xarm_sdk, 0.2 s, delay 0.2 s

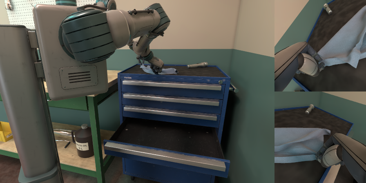R 567 268 401, 17 39 -91, 91 -42 -1, 0, tips 17 45 120, 17 54 120, 6 32 71, -8 29 64, -17 31 57. L 596 519 430, -2 -1 -100, -100 -1 2, 0, tips 16 -45 120, 17 -59 122, 7 -33 70, -8 -29 64, -17 -31 57. Camera -15 -597 606, 43 85 -30, 89 -46 -2
right.set_servo_cartesian([566.9, 267.5, 400.6, -179.1, -25.1, 64.5])
right.set_gripper_position(0)
right.move_thumb(17.1, 45.0, 120.1)
right.move_index(17.0, 53.9, 120.5)
right.move_middle(6.5, 32.4, 71.1)
right.move_ring(-8.0, 28.7, 64.4)
right.move_little(-17.3, 30.8, 56.5)
left.set_servo_cartesian([595.7, 519.3, 430.2, 179.0, -0.7, -89.6])
left.set_gripper_position(0)
left.move_thumb(15.9, -44.6, 119.7)
left.move_index(16.6, -59.3, 121.7)
left.move_middle(6.8, -32.5, 69.8)
left.move_ring(-7.7, -28.6, 64.2)
left.move_little(-16.9, -30.8, 56.7)

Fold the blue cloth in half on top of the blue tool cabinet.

right.set_servo_cartesian([568.1, 268.0, 401.7, -178.5, -25.1, 64.2])
right.move_thumb(18.4, 66.3, 109.1)
right.move_index(21.7, 30.0, 109.3)
right.move_middle(6.5, 32.2, 70.4)
right.move_ring(-8.3, 28.9, 63.7)
right.move_little(-16.8, 30.8, 57.0)
left.set_servo_cartesian([596.9, 519.9, 429.2, 179.0, -0.8, -89.6])
left.move_thumb(18.9, -68.6, 106.4)
left.move_index(21.7, -29.8, 108.4)
left.move_middle(6.8, -32.4, 70.2)
left.move_ring(-8.7, -28.9, 62.7)
left.move_little(-16.0, -31.4, 58.3)
